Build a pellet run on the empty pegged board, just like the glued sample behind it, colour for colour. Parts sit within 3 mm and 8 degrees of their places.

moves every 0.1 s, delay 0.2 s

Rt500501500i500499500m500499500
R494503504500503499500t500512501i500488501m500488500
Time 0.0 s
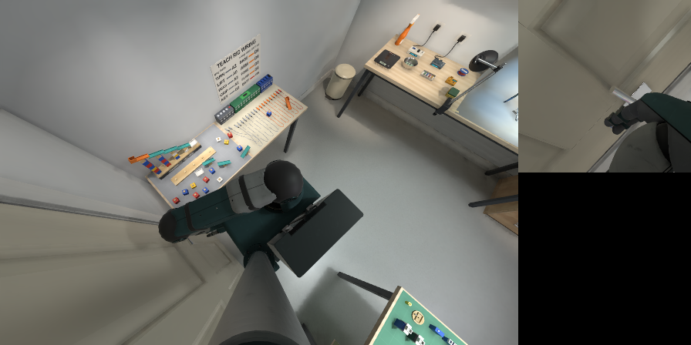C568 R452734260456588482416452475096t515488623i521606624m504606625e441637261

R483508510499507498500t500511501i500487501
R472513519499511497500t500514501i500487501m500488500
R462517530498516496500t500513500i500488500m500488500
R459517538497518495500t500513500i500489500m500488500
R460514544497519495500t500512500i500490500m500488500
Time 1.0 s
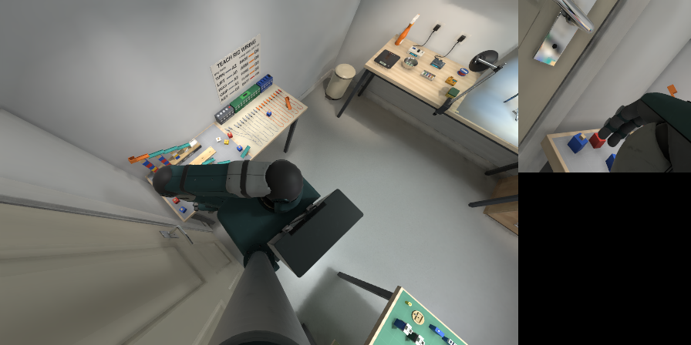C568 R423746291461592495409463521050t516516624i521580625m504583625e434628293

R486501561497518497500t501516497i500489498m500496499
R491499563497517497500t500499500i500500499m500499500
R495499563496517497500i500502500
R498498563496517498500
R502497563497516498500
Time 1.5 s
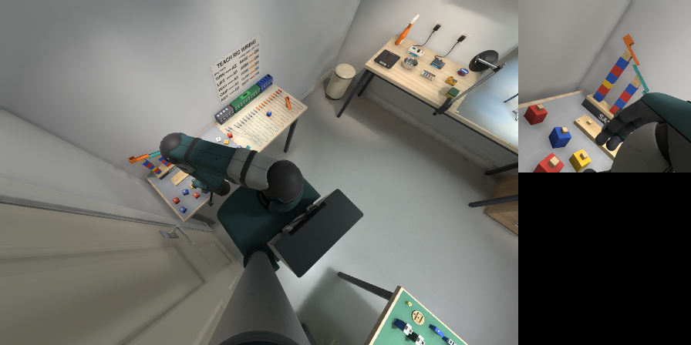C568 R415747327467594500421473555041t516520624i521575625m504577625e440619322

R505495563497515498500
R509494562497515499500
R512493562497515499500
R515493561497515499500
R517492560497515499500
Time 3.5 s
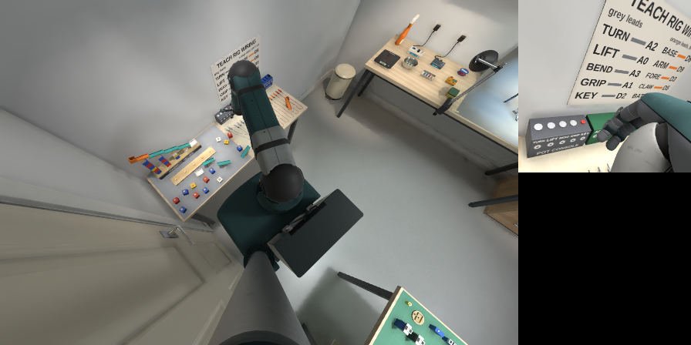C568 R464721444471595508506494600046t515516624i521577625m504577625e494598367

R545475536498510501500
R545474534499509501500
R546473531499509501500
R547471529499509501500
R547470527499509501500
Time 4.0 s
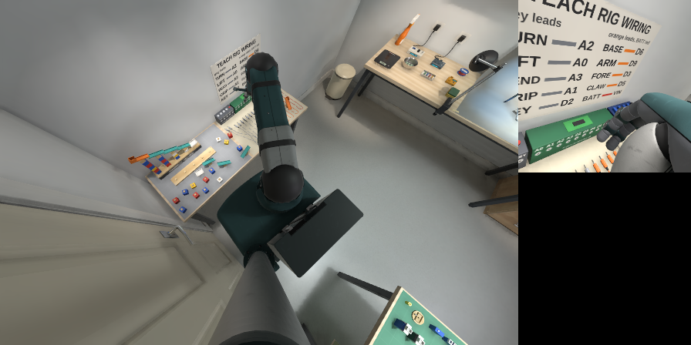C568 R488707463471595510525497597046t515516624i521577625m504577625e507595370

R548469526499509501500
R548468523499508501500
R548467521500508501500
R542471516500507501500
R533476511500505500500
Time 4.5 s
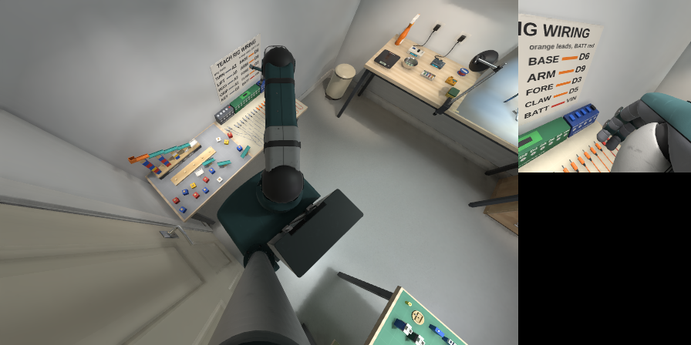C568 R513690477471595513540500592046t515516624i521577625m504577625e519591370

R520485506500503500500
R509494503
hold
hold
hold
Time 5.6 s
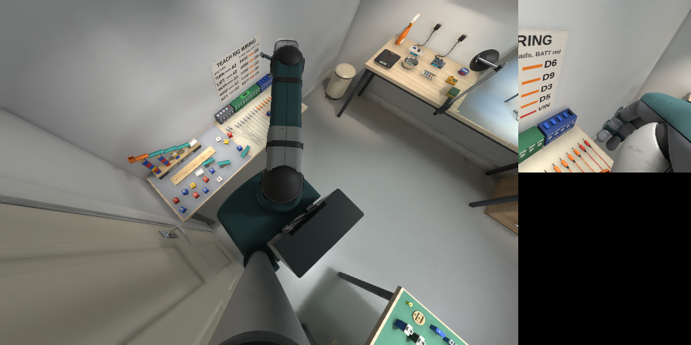C568 R522683480471595515545500589046t515516624i521577625m504577625e523591369

R500523500e500521500
R500520500e500520500
R500520500e500520500
R500519500e500520500
R500519500e500520500
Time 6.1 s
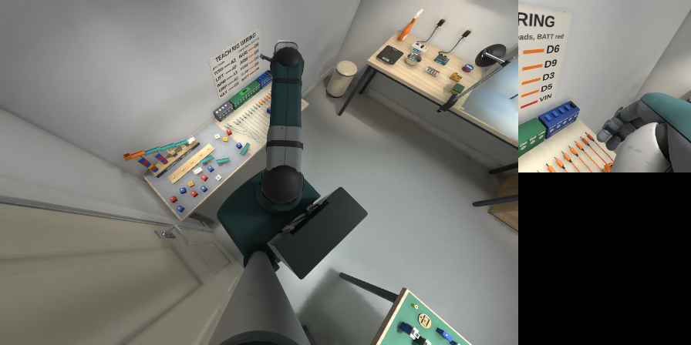C568 R522685480471595515545500589046t515516624i521577625m504577625e523593369

R500521500e500521500
R500520500e500520500
R500518500e500518500
R500517500e500518500
R500520500e500520500
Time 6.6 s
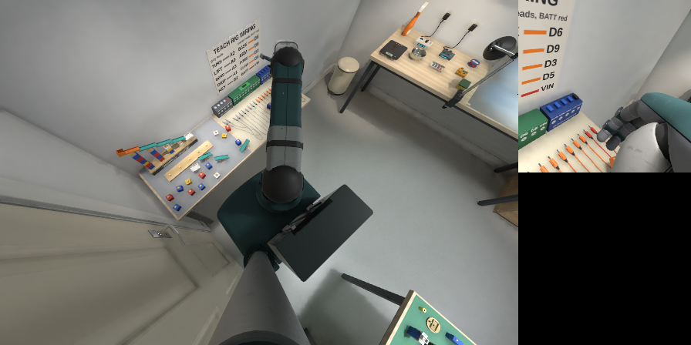C568 R522685480471595515545500589046t515516624i521577625m504577625e523592369

R500520500e500520500
R500519500e500519500
R500518500e500518500
R500517500e500517500
R500516500e500516500
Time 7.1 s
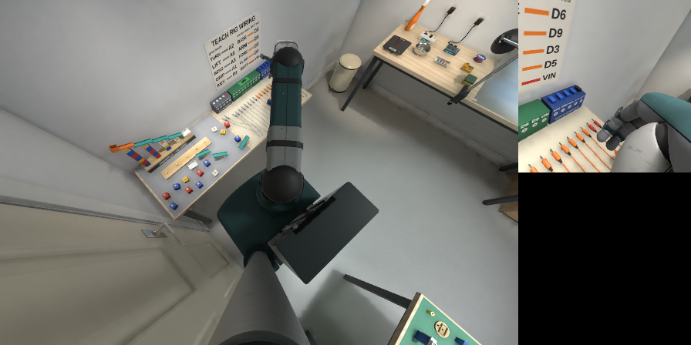C568 R522685480471595515545500589046t515516624i521577625m504577625e523592369

R500515500e500516499
R500518500e500519499
R500521500e500521500
R500521500e500520500
R500519500e500518500
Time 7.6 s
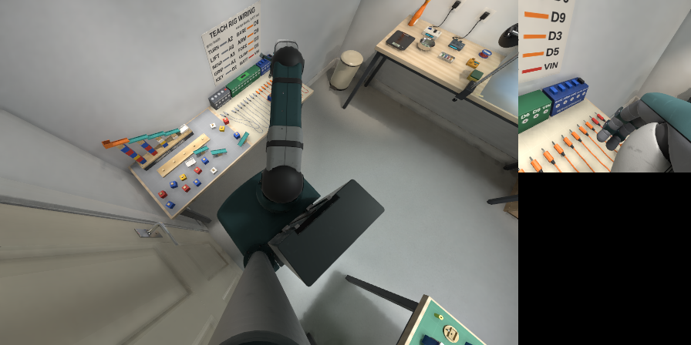C568 R522685480471595515545500589046t515516624i521577625m504577625e523593370

R500516499e500517500
R500519500e500519500
R500518500e500519500
R500519500e500519500
R500520500e500520500
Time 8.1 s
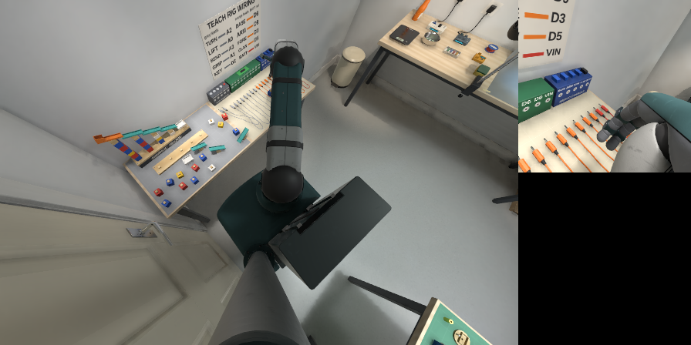C568 R522686480471595515545500589046t515516624i521577625m504577625e523593370

R500519500e500519500
R500517500e500517500
R500516500e500517500
R500518500e500518500
R500517500e500517500
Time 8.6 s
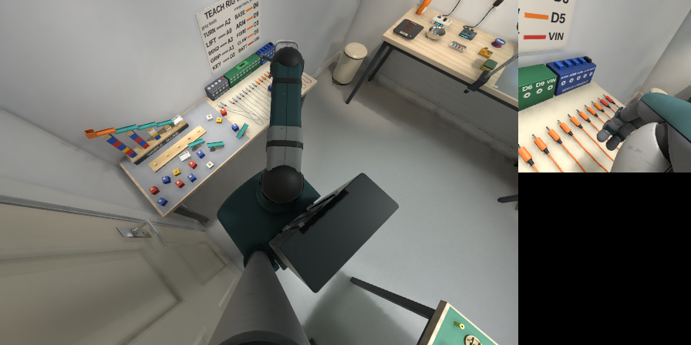C568 R522685480471595515545500589046t515516624i521577625m504577625e523592369

R500517500e500517500
R500516500e500516499
R500514500e500515499
R500510500e499512499
R500506499e500507499
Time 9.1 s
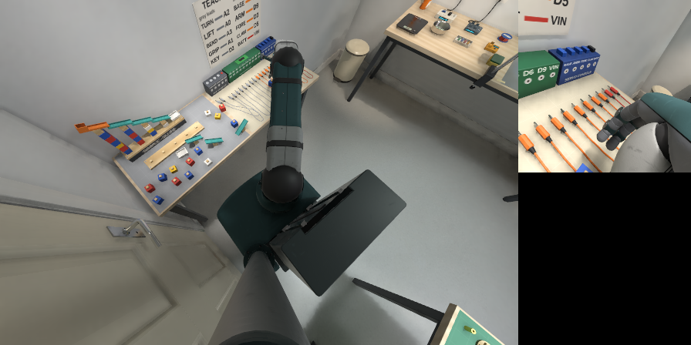C568 R522685480471595515545500589046t515516624i521577625m504577625e523592369

hold
hold
R499510501498495496500t500503500i500498500m500498500
R498519502497491493500t500504500m500499500
R498523502497491493500t500510499i500494500m500497500
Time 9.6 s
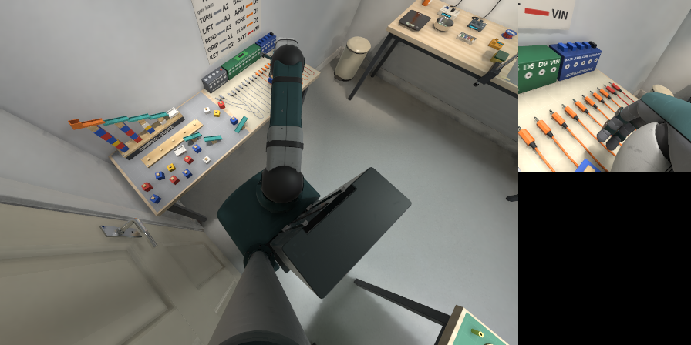C568 R522683480472595514544500590046t515516624i521577625m504577625e523592370

R499522500498494495500t500502500i500499500m500499500
R499518500499497498500t500507499i500495500m500496500
R500514500t500499500i500499500m500499500
R500507500t500507499i500494499m500497499
Rt500499500i500499500m500497500
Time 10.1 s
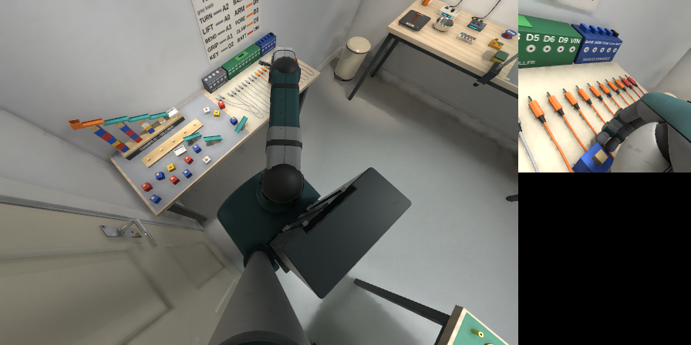C568 R522694481479598507533500594034t515524624i521572625m504574625e522602371

Rt500505500i500496500m500498500
R500500500t501511498i500493499m500496500
Rt501518495i500488497m500494498
hold
Rt502516495i499486496m500494498
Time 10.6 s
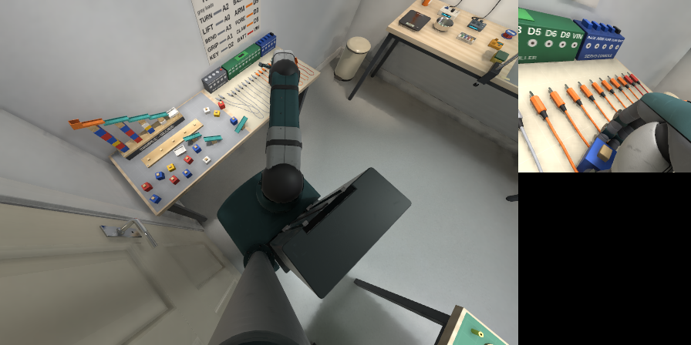C568 R522696480479598507533500594027t515528624i521569625m504570625e523602371

hold
hold
R499491499m500495499
R495482498500499500500
R483478492500497500500
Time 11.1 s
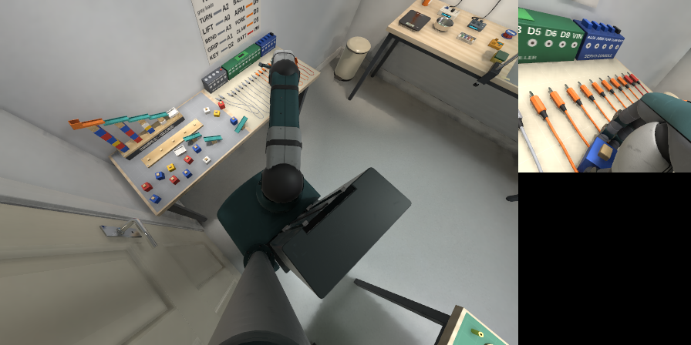C568 R522695480479598507533500594025t515528623i521568625m504569624e522600371

R470479485500496500500
R459482478500494500500
R451487474500492500500
R448490472500492500500
R448492471499492500500
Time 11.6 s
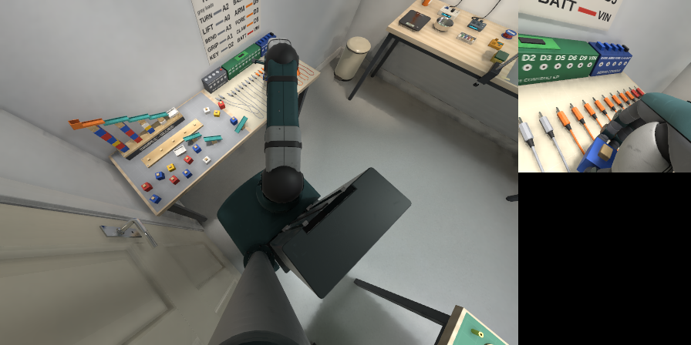C568 R507685473479598506526499597025t515528623i521568625m504569625e515583367

R448493469499492500500
R448495468500492501500
R449496467500492501500
R449496466499491500500
R450497466499491500500
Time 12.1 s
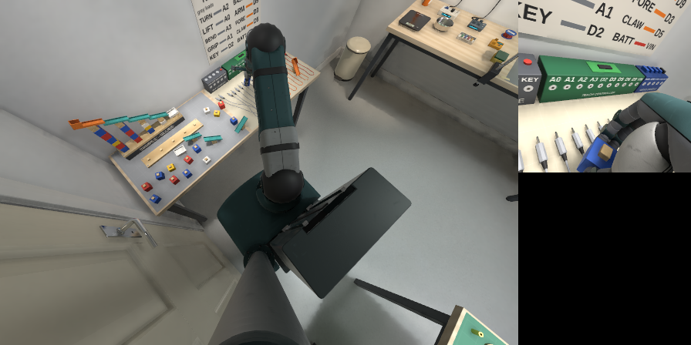C568 R480681456477597503511499599025t515528623i521568625m504569625e503571360

R450498465500491501500
R450498463499491501500
R451498462499491501500
R452499462500490501500
R453499461500490500500
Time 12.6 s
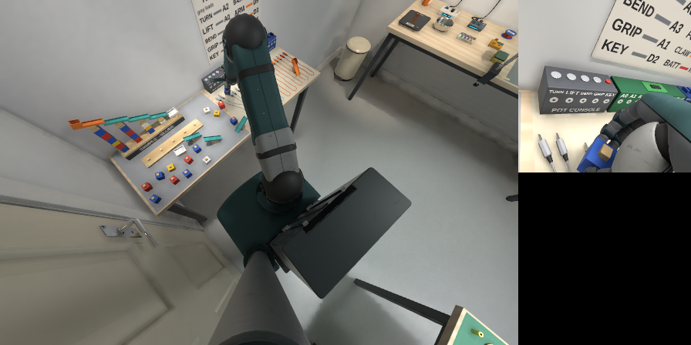C568 R454680437477597499494500600025t515528623i521568625m504569625e492564352

R453499460499490500500
R453500459499490501500
R454500459499490501500
R455500459500490501500
R455500458500490501500
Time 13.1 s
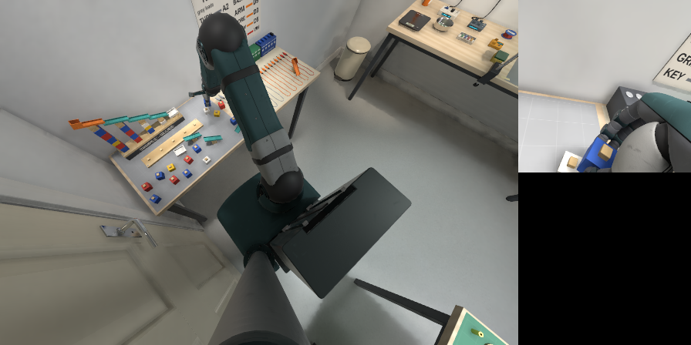C568 R429679415477597494475500597025t515528623i521568625m504569625e481560344

R455501457499490501500
R456501457499490501500
R457501456499490501500
R457501455499489501500
R457502455500489501500
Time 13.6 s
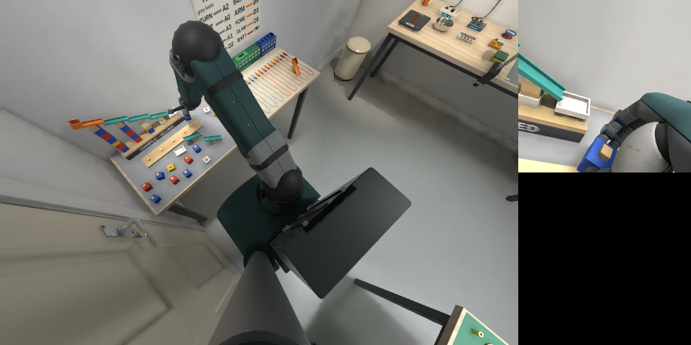C568 R406680393477597489457500590025t515528623i521568625m504569625e470560334

R458502455500489501500
R459502454499490500500
R460503454499490500500
R460504453500490501500
R461506453500490501500
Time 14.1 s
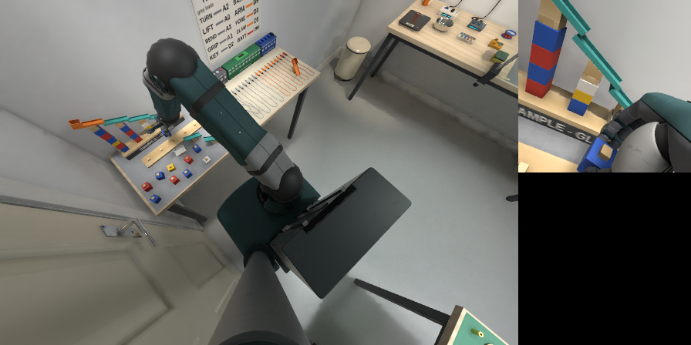C568 R384681369479597484440500580025t515528623i521568625m504569625e459562324

R463507455500490500500
R471510464500492500500
R480511474500495501500
R490507486
hold
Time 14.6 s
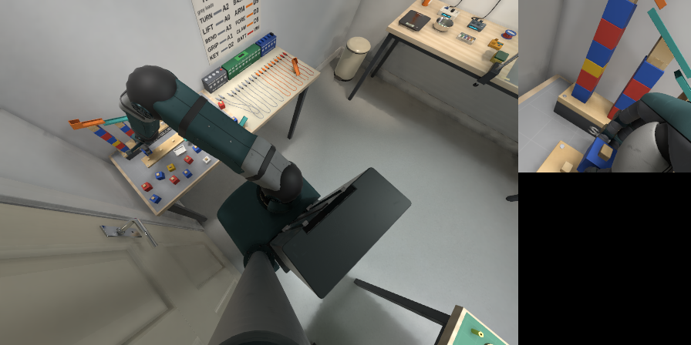C568 R366685347482597481427500568025t515528623i521568625m504569625e450569316

hold
R500500499500500500500
R500501499
R500505499500499499500
R500509499500499498500
